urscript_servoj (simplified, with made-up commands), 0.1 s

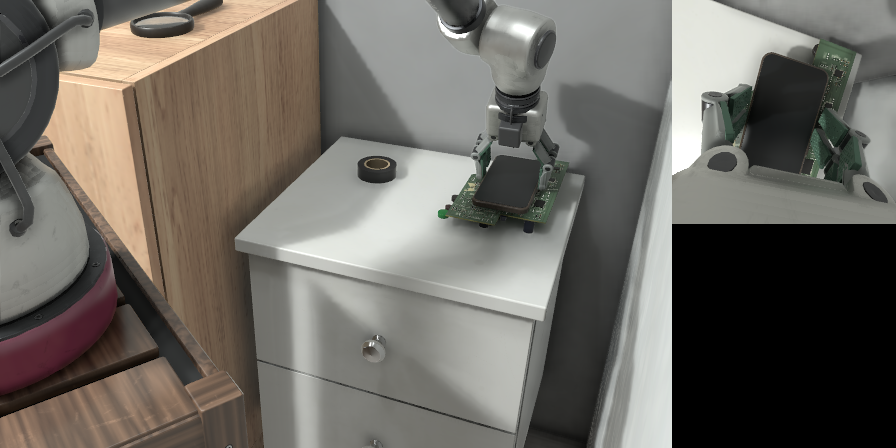R joints -21 79 45 7 35 -18, 1059 169 50, 29 19 -94, 55 -83 0, 86. Camera 247 -569 562, 46 73 -50, 84 -54 -1
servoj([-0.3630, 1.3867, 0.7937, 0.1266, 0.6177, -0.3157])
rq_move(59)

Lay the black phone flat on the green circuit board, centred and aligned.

servoj([-0.3640, 1.3847, 0.7979, 0.1237, 0.6158, -0.3122])
rq_move(0)
